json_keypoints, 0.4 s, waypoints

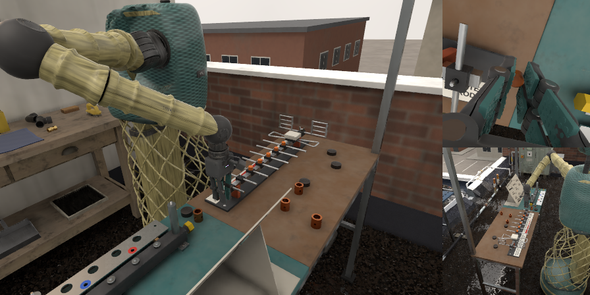R 505 -391 86, 0 0 -100, -18 -98 0, 13. Base. Camera 887 -1019 616, -46 77 -44, 87 49 -5
{"arm": {"points": [504.5, -391.0, 205.6, 508.0, -374.5, 85.6, 502.0, -407.3, 85.6]}, "base": [0.0, 0.0, 0.000]}

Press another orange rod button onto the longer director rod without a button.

{"arm": {"points": [520.3, -310.8, 242.0, 522.9, -297.3, 122.1, 518.0, -324.4, 122.0]}}
